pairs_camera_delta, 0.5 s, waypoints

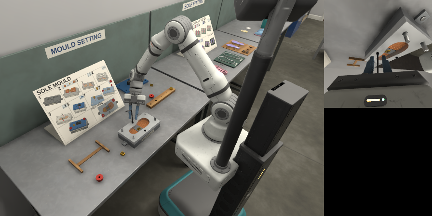R -156 49 1185, -10 100 -2, 100 10 0, 22. Base. Camera 885, 6 -76 -64

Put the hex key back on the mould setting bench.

position x=+2 y=-30 z=-8 rotation rx=+0.1 ry=+0.1 rz=-0.1 | base forward=+0 left=+0 turn_left=+0.0
